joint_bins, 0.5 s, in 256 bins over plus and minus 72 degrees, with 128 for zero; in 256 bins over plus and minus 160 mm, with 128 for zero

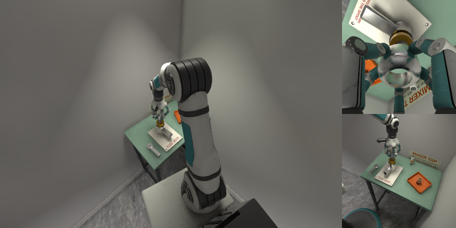R joints 5 25 104 0 51 -5, 583 -42 232, -1 -1 -100, 100 1 -1, 59, tips 0 -37 146, 36 -12 146, 22 31 146, -22 31 146, -35 -11 146. Torso joints 982. Base. Head -26 47. Camera 14 152 887, 61 -30 -74, -44 -90 0

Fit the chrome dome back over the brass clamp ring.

127 136 129 128 119 127 72 128 128 128 128 128 128 128 128 128 128 128 128 128 128 128 128 128 128 128 128 128
